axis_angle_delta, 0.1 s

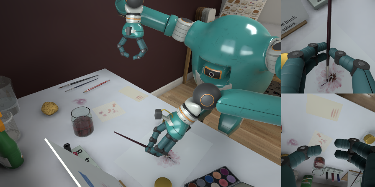R 464 -223 211, 12 5 -99, -42 91 0, 22, tips 0 -20 130, 12 19 130, -12 19 131. L 653 97 64, 47 -37 -80, -62 -78 -1, 1, tips 0 10 145, 12 -9 146, -12 -9 146. Base. Camera 966 380 536, -57 -62 -54, -74 67 1

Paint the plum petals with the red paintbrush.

right position: 0.0 0.0 0.0; gripper: 2.2; thumb: 0.0 0.0 0.0; index: 0.0 0.0 0.0; middle: 0.0 0.0 0.0
left position: 0.5 0.5 0.5; gripper: 0.0; thumb: 0.0 -1.4 -0.6; index: 0.0 1.0 -0.4; middle: 0.0 1.2 -0.6
base: 0.0 0.0 0.0
